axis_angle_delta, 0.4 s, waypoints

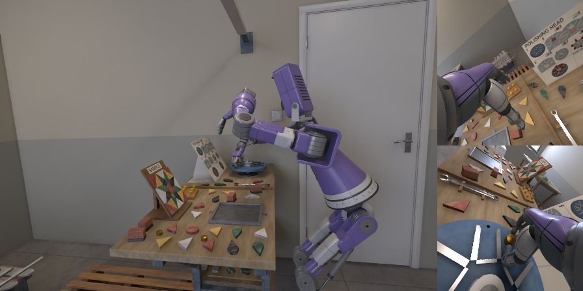R 478 -357 73, 0 0 -100, 44 90 0, 18, tips 17 24 107, 17 70 108, 6 43 74, -10 41 66. L 478 -79 343, 0 0 -100, -100 0 0, 96, tips 15 12 123, 21 -106 124, 4 -106 125, -13 -107 122. Base. Camera 228 1347 480, 22 -96 -15, -98 -21 -5

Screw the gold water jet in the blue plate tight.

right position: -0.1 0.3 -0.1; rotation: 0.00 0.01 1.00 47.4; gripper: 1.8; thumb: 0.0 -0.1 0.0; index: 0.0 0.0 0.0; middle: 0.0 0.0 0.0; ring: 0.0 0.0 0.0
left position: 0.0 0.0 0.0
base: 0.0 0.0 0.0
